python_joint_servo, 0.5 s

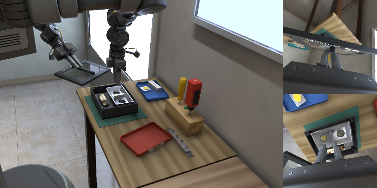R joints 98 32 -123 117 -61 -6 16, 445 -238 116, 0 0 -100, -42 -91 0, 22. L joints 55 36 -92 124 -21 -29 64, 390 -8 122, 21 -79 -58, 96 27 -1, 11. Torso joints 784. Base. Camera -219 -1026 658, 63 59 -50, 71 -70 6
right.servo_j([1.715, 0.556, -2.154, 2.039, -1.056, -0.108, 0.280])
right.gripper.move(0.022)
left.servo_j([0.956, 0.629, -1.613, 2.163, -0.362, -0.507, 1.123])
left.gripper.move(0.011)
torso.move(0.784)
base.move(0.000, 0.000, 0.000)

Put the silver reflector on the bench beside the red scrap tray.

right.servo_j([1.637, 0.576, -2.181, 1.969, -1.010, -0.158, 0.130])
left.servo_j([0.954, 0.631, -1.612, 2.165, -0.357, -0.505, 1.118])
left.gripper.move(0.000)
